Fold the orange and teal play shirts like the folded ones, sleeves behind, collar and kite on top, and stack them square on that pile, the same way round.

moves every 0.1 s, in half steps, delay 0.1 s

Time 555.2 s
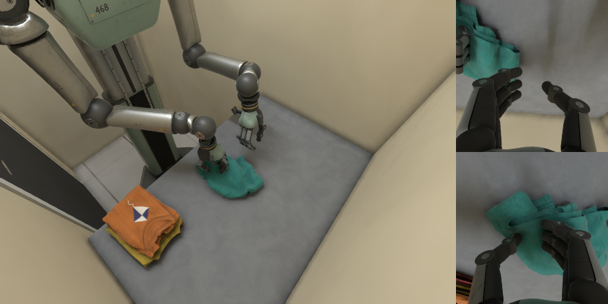C555 R483686362506600496597495522031t500475645i523524646m500524646r477524646e391626380 L523671382514595473576507564033t500526644i523475647m500475647r477474646e464626462

hold
R497502500
hold
hold
hold
R499502501
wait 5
Ri500500499
hold
hold
hold
Rt500503500i500498500m500497500r500497500
Rt500505500i500497501m500495500r500495500
R497502500
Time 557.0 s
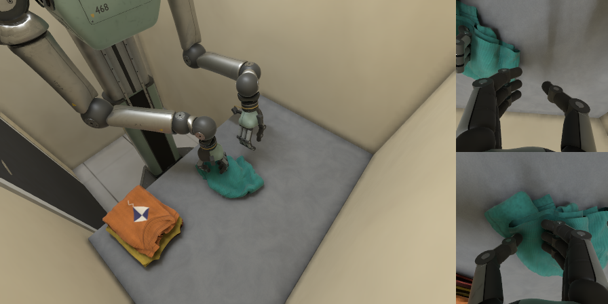C555 R484687362506600496597495522029t500475645i523523646m500523646r477523646e391626380 L523671382514595473576507564033t500526644i523475647m500475647r477474646e464626462

Rt500505500i500496500m500495500r500495500
Rt500505500i500495500m500495500r500495500
Ri500495500m500495500
R497502500t500505500i500496500m500495500r500495500
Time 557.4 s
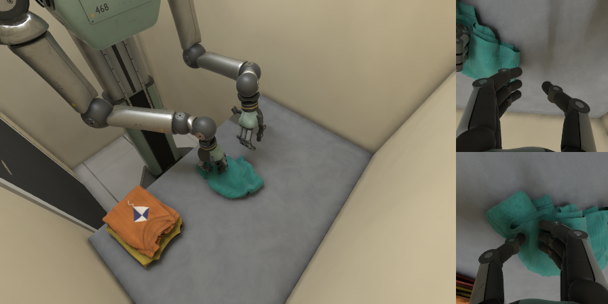C555 R484687362506600496597495522019t500481645i523519646m500518646r477517646e391626380 L523671382514595473576507564033t500526644i523475647m500475647r477474646e464626462

Rt500505500i500495500m500495500r500495500
Rt500505500i500495500m500495500r500495500
R499502501t500505500m500495500r500495500
Rt500505500i500495500m500495500r500495500
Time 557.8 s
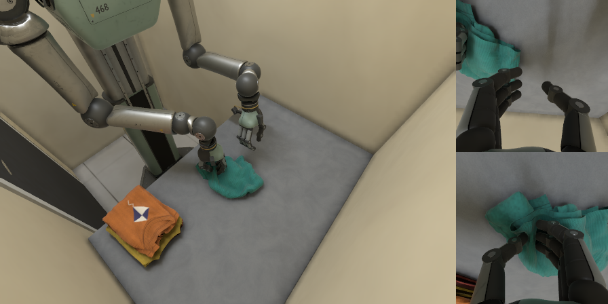C555 R483687362506600496597495522010t500485645i523515647m500513647r477512647e391626380 L523671382514595473576507564033t500526644i523475647m500475647r477474646e464626462

Rt500506500i500495500m500494500r500495500
Rt500506500i500495500m500494500r500495500
R497502500t500506500i500495500m500493500r500494500
Rt500507499i500494500m500493499r500494500
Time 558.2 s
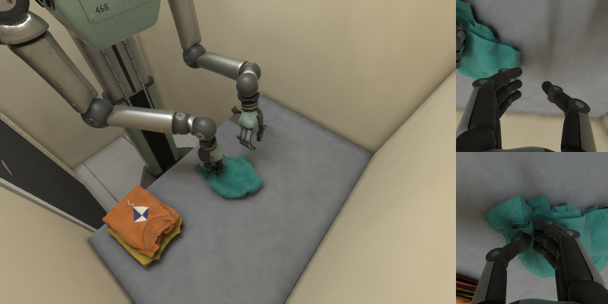C555 R484687362506600496597495522002t500489646i523511647m500509648r477507647e391626380 L523671382514595472576507564033t500526644i523475647m500475647r477474646e464626462

Rt500507499i500494500m500491499r500494500
Rt500502498i500494499m500496498
Rt500502498i500493499
Rt500505498i500498499m500493497r500498499
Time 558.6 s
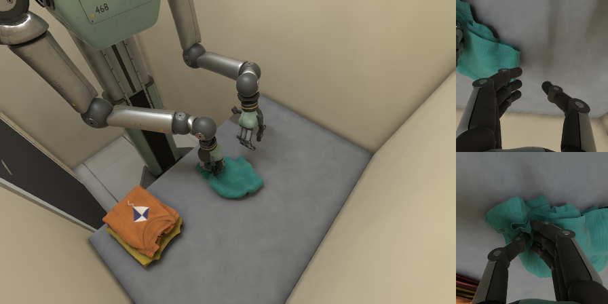C555 R484687362506600496597495522001t500489647i523506647m500509649r477502648e391626380 L522671382514595472576507564033t500526644i523475647m500475647r477474646e464626462

Rt500510496i500497498m500491497r500496498
Rt500515494i500496497m500489496r500494497
R497502500t500518492i500494497m500487495r500493496
hold
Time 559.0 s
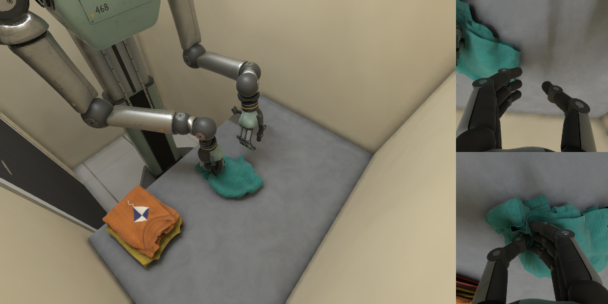C555 R484687362506600496597495522001t500490646i523504646m500509649r477499646e391626380 L523671382514595473576507564033t500526644i523475647m500475647r477474646e464626462

hold
Rr500497499
hold
hold
R497504500
hold
R499502501
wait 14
R497486497499498499500
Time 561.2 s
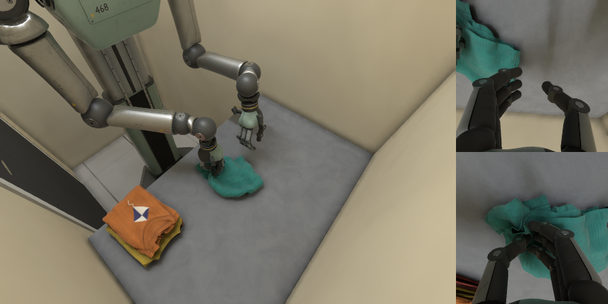C555 R484687362506600496597495522001t500491646i523503645m500509649r477496645e391626380 L522671382514595473576507564033t500526644i523475647m500475647r477474646e464626462

R498472494
R498464491499496499500
R498462489499494496500
R498466486499490493500t500514493
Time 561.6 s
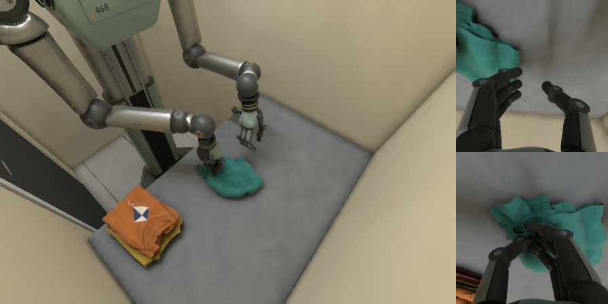C555 R484683361507600496597494524000t500493645i523500644m500511650r477496644e390626379 L523671382514595473576507564033t500526644i523475647m500475647r477474646e464626462

R500472484499486493500
R501476483498484491500
R500478482499482490500
R501480480499482490500
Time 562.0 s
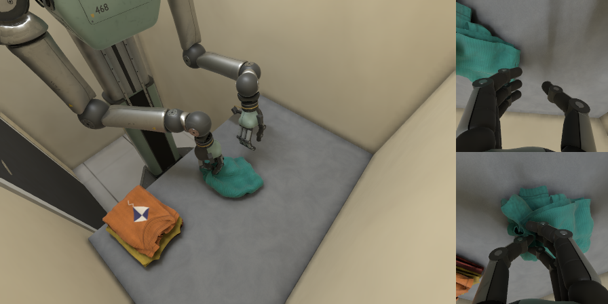C555 R484677357513599496594489533000t500494645i523500644m500511650r477495644e388626380 L522671382514595473576507564033t500526644i523475647m500475647r477474646e464626462

R503482479499484490500
R506486479501484492500
R506490479499486493500
R506492479499488493500
